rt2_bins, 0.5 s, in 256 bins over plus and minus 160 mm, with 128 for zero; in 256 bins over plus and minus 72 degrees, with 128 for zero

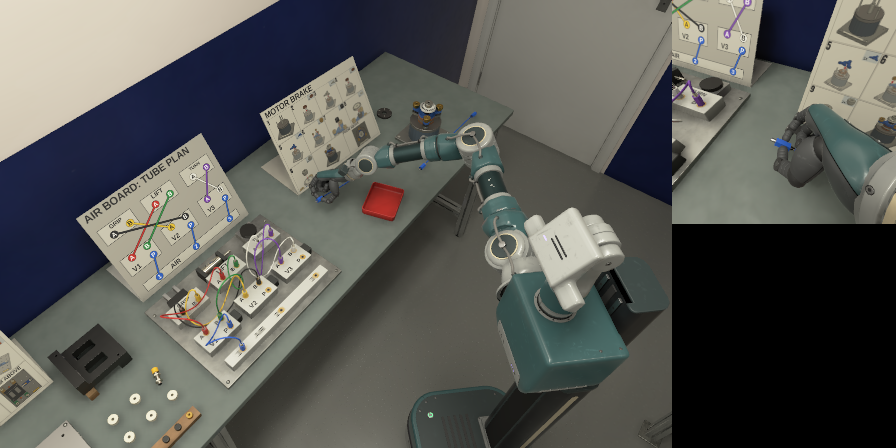R 463 -625 872, 35 34 -87, 71 -71 1, 1, tips 18 34 106, 19 57 108, 6 45 63, -10 42 56, -22 42 51. Base. Camera 533 428 2100, -7 -61 -79, -99 11 0

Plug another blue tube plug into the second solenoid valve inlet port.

0 123 134 199 111 127 144 255 129 128 128 127 128 128 128 128 128 128 129 128 128 128 128 128 128 128
